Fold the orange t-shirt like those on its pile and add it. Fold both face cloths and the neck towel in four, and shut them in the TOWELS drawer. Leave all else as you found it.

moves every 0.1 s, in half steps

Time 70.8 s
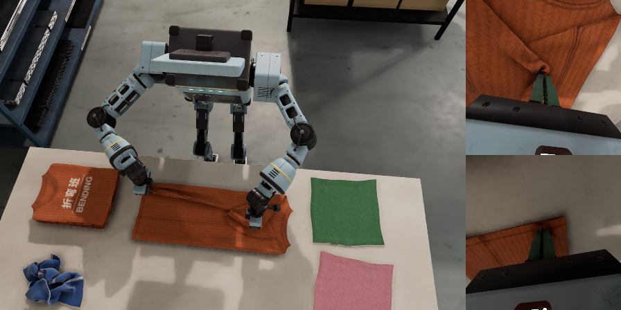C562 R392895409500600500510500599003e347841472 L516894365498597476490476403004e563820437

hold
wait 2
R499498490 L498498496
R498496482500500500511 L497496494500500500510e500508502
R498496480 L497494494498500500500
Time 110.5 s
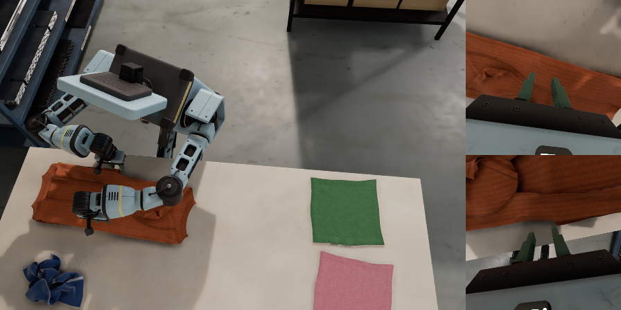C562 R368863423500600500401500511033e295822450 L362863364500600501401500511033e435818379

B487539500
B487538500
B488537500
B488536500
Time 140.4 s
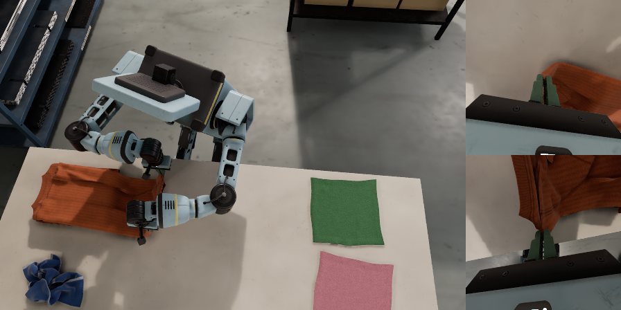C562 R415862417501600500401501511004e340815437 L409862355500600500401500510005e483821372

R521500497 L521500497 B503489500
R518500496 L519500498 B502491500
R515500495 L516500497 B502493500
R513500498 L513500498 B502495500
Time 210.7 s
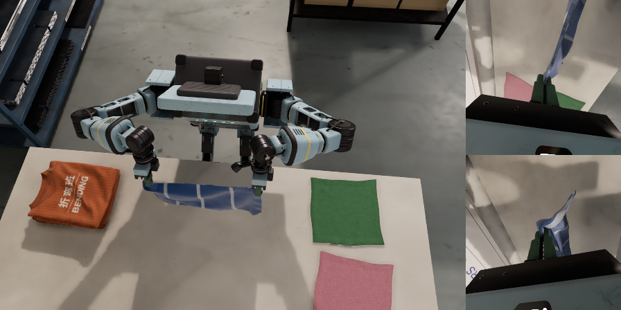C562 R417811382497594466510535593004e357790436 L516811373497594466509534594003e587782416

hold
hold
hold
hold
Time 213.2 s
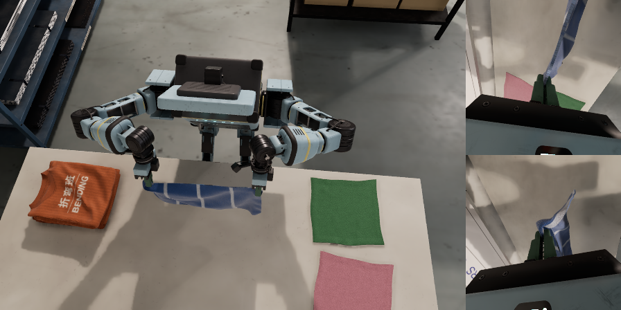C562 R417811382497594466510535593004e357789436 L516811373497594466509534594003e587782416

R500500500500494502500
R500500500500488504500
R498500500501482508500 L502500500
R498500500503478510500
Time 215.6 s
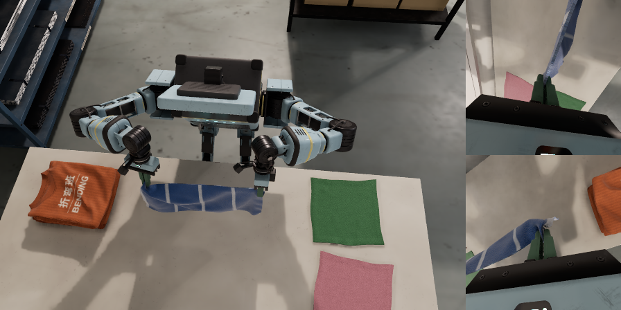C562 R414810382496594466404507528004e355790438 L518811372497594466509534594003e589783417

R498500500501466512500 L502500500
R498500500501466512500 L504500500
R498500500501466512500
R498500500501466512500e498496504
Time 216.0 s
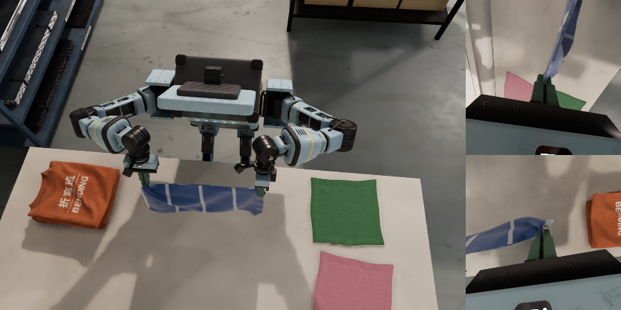C562 R413811382497594466400498503004e355791438 L519811372497594466509534594003e589783417

R496500500501468512500 L502498500
R496500502501466512500 L504498500
R498500500501466512500 L504500500
R498500500501466512500
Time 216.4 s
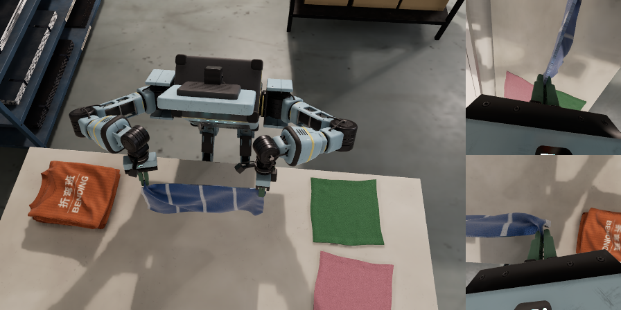C562 R413811383497594466403489478004e354791438 L519810372497594466509534594003e589783417

R498500500501466514500 L502500500
R498500500501468512500 L504500500
R498500500501470510500
R498500500501474510500 L502500500
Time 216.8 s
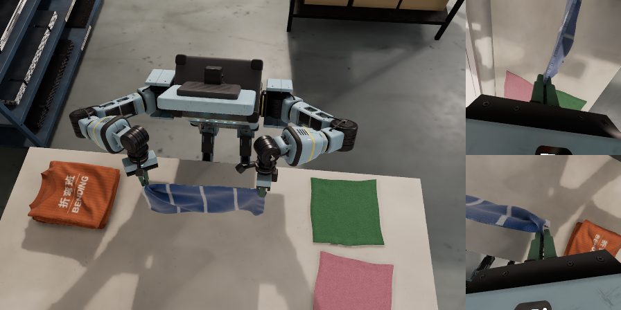C562 R412811383497594466412481456004e354792438 L520811372497594466509534594003e590783417

R498500500501480508500 L502500500
R498500500501486506500
hold
hold
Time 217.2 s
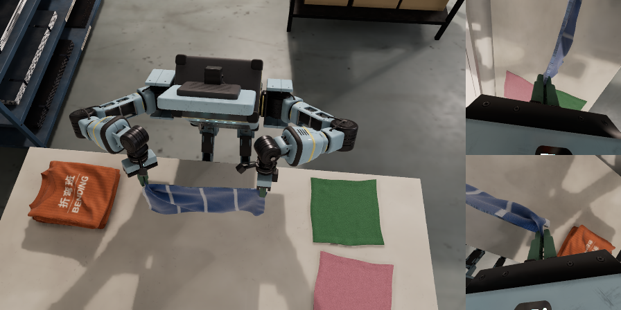C562 R412811383496594466418477447004e354792438 L520811372497594466509534594003e590783418

hold
hold
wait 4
R500500502 L500500504
R501500512 L501500514
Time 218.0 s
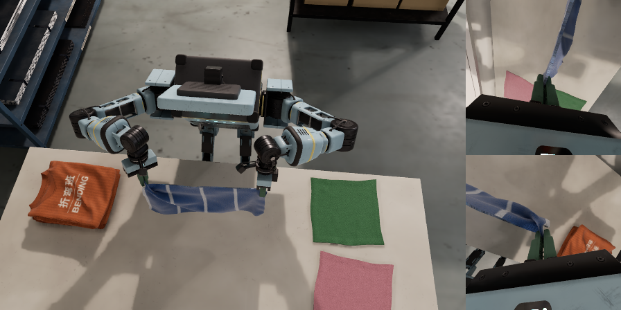C562 R412811383496594466418477447004e354792438 L520811372497594466509534594003e590783418

R500500524502502500500 L505500526502502500500
R502502540504504498500e488496517 L506502540504502500500
R501506552504506498500e484498522 L507506552504500500500
R502512560506506497500e482500524 L506512560506500499500
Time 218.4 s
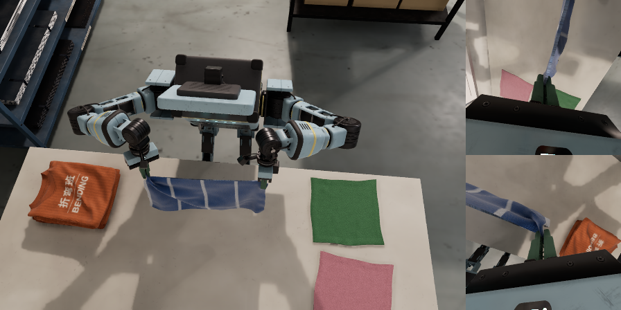C562 R412812392496595468416480450004e352792441 L521812382497595468509533594003e593784420

R502516564508506497500 L506516564508502497500
R502520560508508497500 L508520562508502497500
R501524554506508497500 L507524556508500499500
R503528550506508497500 L507528550508500499500e515504515
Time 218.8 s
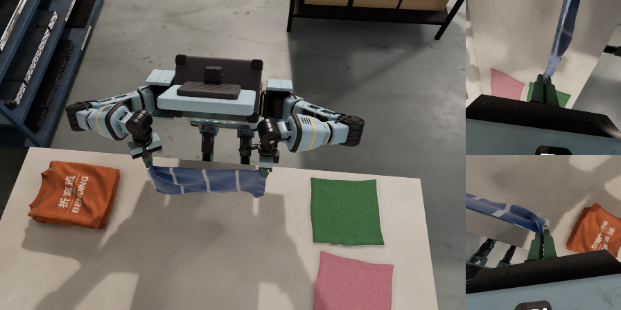C562 R413816405497596472413484454004e348793446 L523816394497596472510528596003e597785423

R502530544508508495500 L506530544508500499500e515504513
R502534540510506497500 L504534540508500499500e511508507
R502540536512504497500 L503542536510502499500e510514503
R503552532512504499500 L503552532514502499500
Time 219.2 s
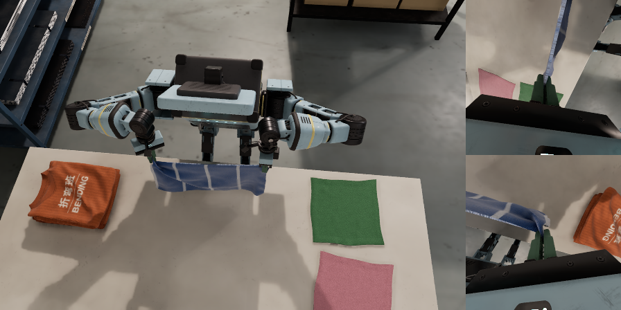C562 R414825413498598479411489457004e345795448 L524825403498598478510522597003e599787425

R503558526512502499500 L503558528514500499500
R501558514512500499500 L501558514512500499500
R500552500512500499500 L500552500510500499500
R498548484510500499500e497518494 L498548484510500499500
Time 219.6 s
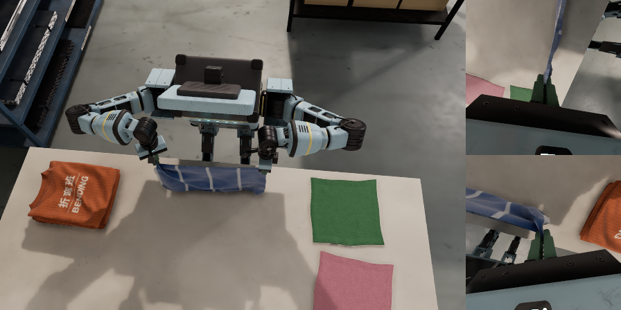C562 R414837415498599487410493456004e344801448 L524837405499599487510513599003e600792423

R497544468508500497500 L497544470508500499500
R496542456506500497500 L498542456508500499500
R495542450506500499500 L497542450508500499500
R495540448506500499500 L495540448506500501500e486516481
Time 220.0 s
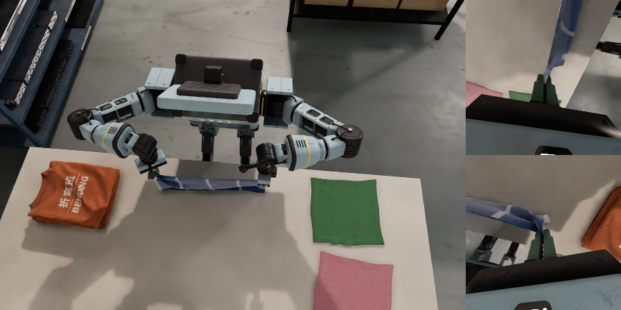C562 R413846406499600492410496456004e345805445 L523846395500600493510507599003e598797418

R495540448506500499500 L495540448506500499500
R496540454504500500500 L495540452504500500500
R496540456504500500500 L496540456504500500500
R496540456e510514483 L496540458
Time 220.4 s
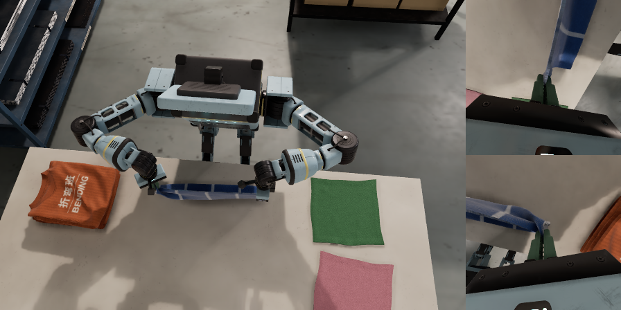C562 R412855395499600496410498456004e347810440 L522855385500600496510503599003e595801414

R498540456e509512485 L496540456
R496540456502500498500e512512483 L496542456502500500500
R496540456 L496542456
R496540456502500500500 L494540456502500500500
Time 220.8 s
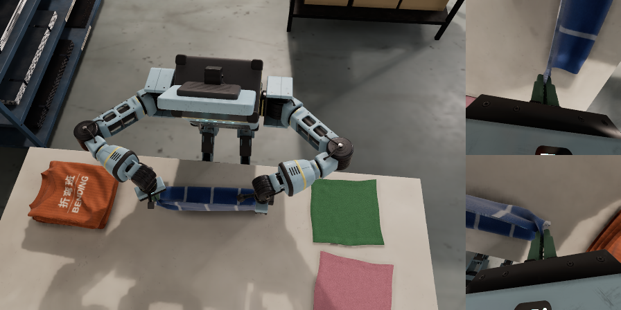C562 R411864386500600498410499456004e350813436 L521864375500600498510502599003e591805410

R496540456 L496540456502500500500
R498540456502500500500 L496540456502500500500e478514482
R496542456 L496540456502500502500e480514484
R496540454502500498500 L496540456e476514482
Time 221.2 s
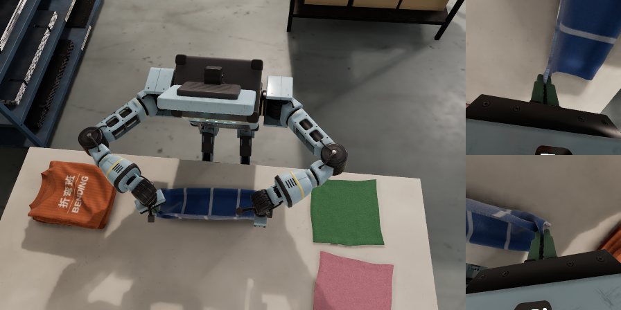C562 R410873376500600500410499456004e354817431 L520873366500600500510500599003e586808406

R496540454 L498542454502500500500e476520482
R497536452 L495536452
R496540456 L496540454
R496538454 L496538454
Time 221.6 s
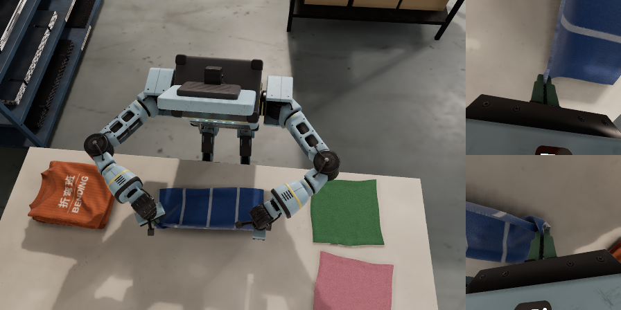C562 R409882366500600500410500456004e359821426 L519882355500600500510500599003e580813402

R495538452 L496538454
R495536452 L495538452
R498536454 L496536454
R498532456 L496532458
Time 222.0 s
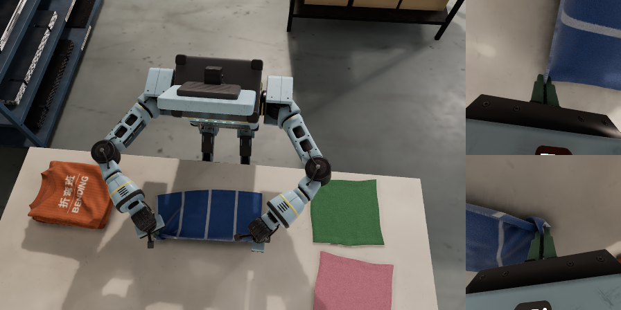C562 R408890356500600500410500456004e365825421 L518890346500600500510500599003e573819398

R496528462 L496528462
R497522472 L497522472
R498516480 L498516482
L499508492
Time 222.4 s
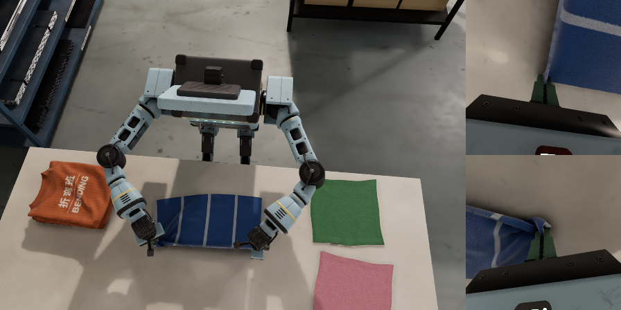C562 R408894350500600500410500456004e370828418 L517894340500600500510500599003e568822396

hold
hold
L500500500
R500500500500502500510 L500500498500500500510
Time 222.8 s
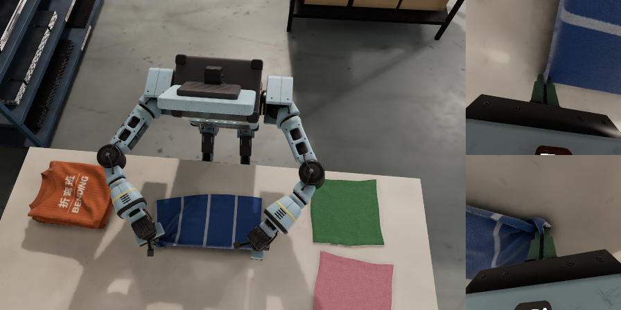C562 R408894350500600500410500456008e371828418 L517894340500600500510500599006e568822396

R500502500500502500504 L500500498500500500505
R500502498500502500508 L500500498502500500503
R498500498500504500500 L500500496
R498500498502506500529 L499502492500500500513e492494497
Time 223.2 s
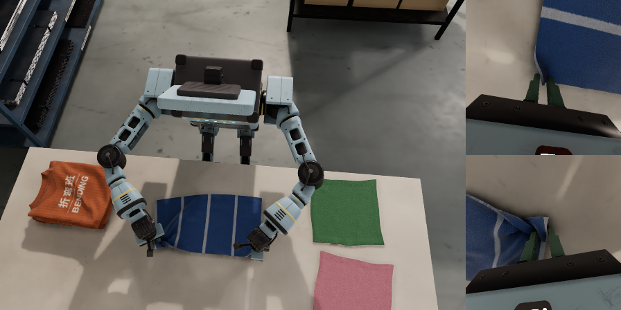C562 R407894350500600500409500458029e371828418 L517894339500600500510500599023e567823396

R494500499502510500500 L499500490
R492496497500512500500 L497498486500500500505
R485480491500518500500 L498490480
R478466484500526500500 L498482476
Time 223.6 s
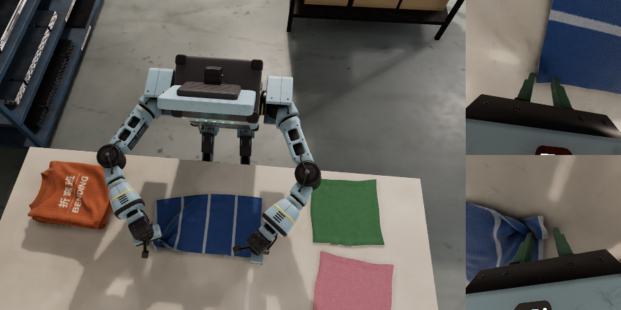C562 R405891349500600500405500469039e371827418 L517893336500600500510500599033e564822395

R477458486500530500500 L498476480
R479458492500530500500 L499474490
R480460498500528500500 L502472500
R482464504500528500500 L503472506500500500503
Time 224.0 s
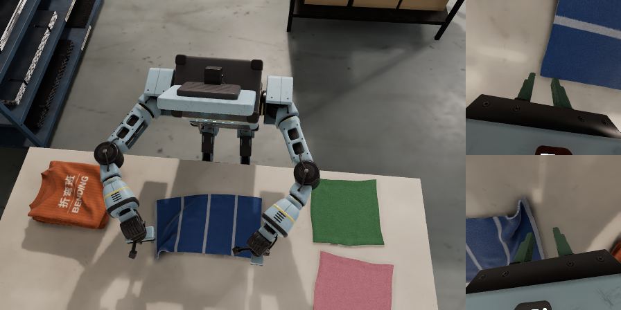C562 R400883347500600500400500491039e370824418 L517887334500600500510500599033e563820394

R485466508500528500500 L505470514
R485470508500530500497 L506470520
R485470512500530502500 L507470527
R485470515500528502500 L509468533
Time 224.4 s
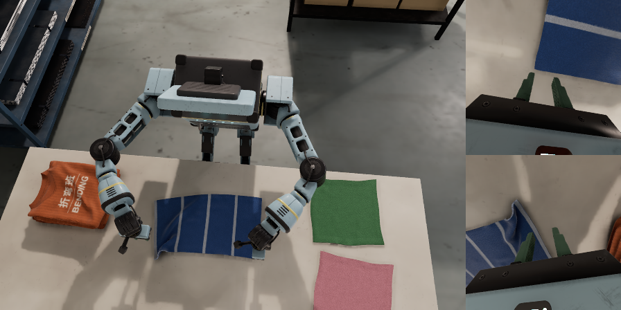C562 R397876350500600500401500513036e366820420 L518881339500600500510500599036e568816396

R488472519500528500500e479480516 L510466541500500500500e540472516
R490472521500528500500 L511466547
R490476523500526500500 L513470551
R494482523502522500500 L513472549
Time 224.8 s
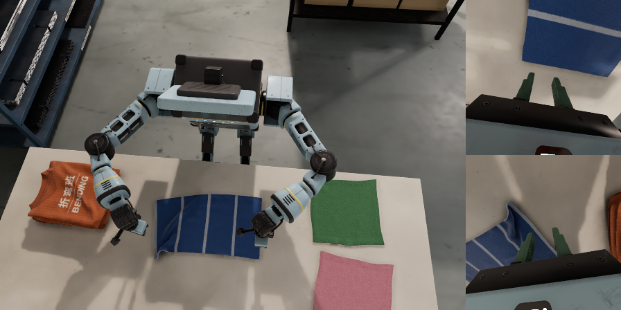C562 R394870354500600500405500533036e362817424 L521874349500600500510500599036e577811400

R496488518502516500500 L510478537
R497490514500512500500 L505484528
L504492516
hold
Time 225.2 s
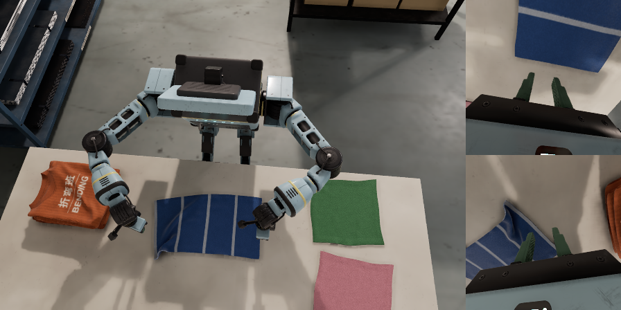C562 R394869357500600500408500539036e359816426 L522871354500600500510500599036e582810403

hold
hold
R503500512500504500500 L499500512
R507500525500510500500 L499500526
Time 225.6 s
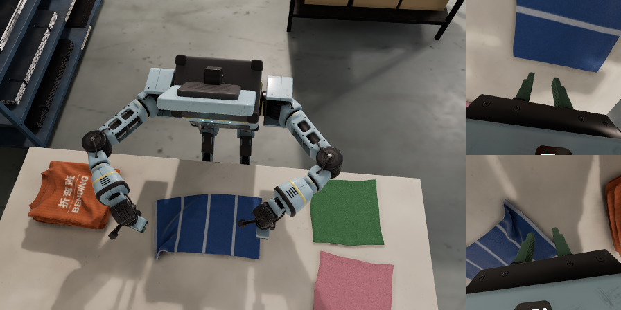C562 R395869358500600500409500541036e359816426 L522871356500600500510500599036e582810403

R510500539500516500500 L498500542498500500500e524492516
R513502551500522498500 L497500555e526492518
R516504559498526498500 L498502564498500500500e528496519
R516506563498530498500 L499506570e530498521
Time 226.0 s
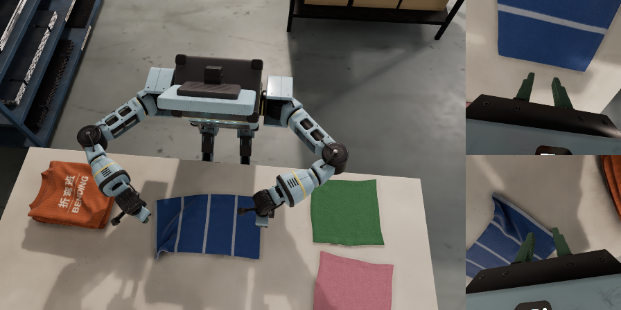C562 R398869369501600498417502556036e353816432 L522871368500600498510502599036e587809407

R516508563500530498500 L499506568e524498518
R516510561500530498500 L498508564498500500500
R515512555500530500500 L498510559
R515512551500532500500 L497510557
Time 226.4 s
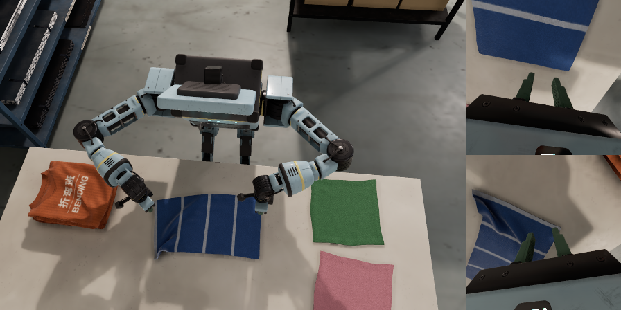C562 R401871382501600497432503574036e348817439 L521873382500600497510503599036e593809410

R512514545500530498500 L497512551500500500500
R512516541500530498500 L498514546498500500500
R510520537500530498500 L498516542
R509522533498530498500 L500518538e507500505
